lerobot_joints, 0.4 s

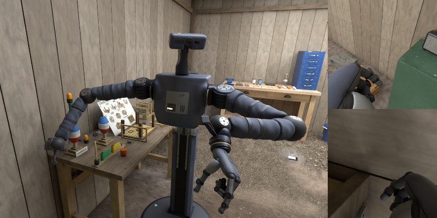R joints 67 72 -119 67 -133 82 -109, 257 -742 813, -81 -28 -52, 34 -94 -2, 30, tips 15 16 125, 15 78 126, 6 44 74, -10 40 66, -22 39 60. L joints 72 57 -71 116 33 -80 127, 615 252 1057, 53 -37 -77, -57 -82 0, 49, tips 15 -3 124, 15 -90 125, 6 -44 74, -10 -40 66, -21 -39 59. Torso joints 717. Base. Camera 1057 284 1428, -90 -34 -29, -36 93 2
{"right_j1.pos": 66.5, "right_j2.pos": 72.3, "right_j3.pos": -118.9, "right_j4.pos": 67.2, "right_j5.pos": -133.3, "right_j6.pos": 81.8, "right_j7.pos": -109.2, "right_grip.pos": 31, "right_thumb_x.pos": 15.1, "right_thumb_y.pos": 16.0, "right_thumb_z.pos": 124.5, "right_index_x.pos": 15.5, "right_index_y.pos": 77.9, "right_index_z.pos": 125.9, "right_middle_x.pos": 6.4, "right_middle_y.pos": 43.6, "right_middle_z.pos": 74.1, "right_ring_x.pos": -9.8, "right_ring_y.pos": 39.9, "right_ring_z.pos": 66.2, "right_little_x.pos": -21.6, "right_little_y.pos": 38.8, "right_little_z.pos": 59.9, "left_j1.pos": 71.5, "left_j2.pos": 56.9, "left_j3.pos": -71.2, "left_j4.pos": 115.8, "left_j5.pos": 32.7, "left_j6.pos": -80.0, "left_j7.pos": 127.2, "left_grip.pos": 51, "left_thumb_x.pos": 15.2, "left_thumb_y.pos": -3.2, "left_thumb_z.pos": 124.4, "left_index_x.pos": 15.1, "left_index_y.pos": -90.2, "left_index_z.pos": 125.4, "left_middle_x.pos": 6.3, "left_middle_y.pos": -43.7, "left_middle_z.pos": 73.8, "left_ring_x.pos": -10.1, "left_ring_y.pos": -39.8, "left_ring_z.pos": 66.0, "left_little_x.pos": -21.1, "left_little_y.pos": -38.7, "left_little_z.pos": 59.5, "t1.pos": 716.8, "forward.pos": 0.0, "left.pos": 0.0, "turn_left.pos": 0.0}

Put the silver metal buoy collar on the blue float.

{"right_j1.pos": 63.1, "right_j2.pos": 70.7, "right_j3.pos": -119.8, "right_j4.pos": 62.7, "right_j5.pos": -132.5, "right_j6.pos": 79.1, "right_j7.pos": -108.3, "right_grip.pos": 31, "right_thumb_x.pos": 15.3, "right_thumb_y.pos": 15.8, "right_thumb_z.pos": 124.5, "right_index_x.pos": 15.5, "right_index_y.pos": 77.9, "right_index_z.pos": 125.9, "right_middle_x.pos": 6.3, "right_middle_y.pos": 43.6, "right_middle_z.pos": 74.2, "right_ring_x.pos": -9.8, "right_ring_y.pos": 39.9, "right_ring_z.pos": 66.1, "right_little_x.pos": -21.4, "right_little_y.pos": 38.8, "right_little_z.pos": 59.9, "left_j1.pos": 71.5, "left_j2.pos": 56.9, "left_j3.pos": -71.3, "left_j4.pos": 115.7, "left_j5.pos": 32.7, "left_j6.pos": -79.9, "left_j7.pos": 127.2, "left_grip.pos": 51, "left_thumb_x.pos": 15.3, "left_thumb_y.pos": -3.5, "left_thumb_z.pos": 124.4, "left_index_x.pos": 15.0, "left_index_y.pos": -90.1, "left_index_z.pos": 125.4, "left_middle_x.pos": 6.3, "left_middle_y.pos": -44.1, "left_middle_z.pos": 73.1, "left_ring_x.pos": -10.2, "left_ring_y.pos": -39.8, "left_ring_z.pos": 65.9, "left_little_x.pos": -20.8, "left_little_y.pos": -38.6, "left_little_z.pos": 59.4, "t1.pos": 716.8, "forward.pos": 0.0, "left.pos": 0.0, "turn_left.pos": 0.0}
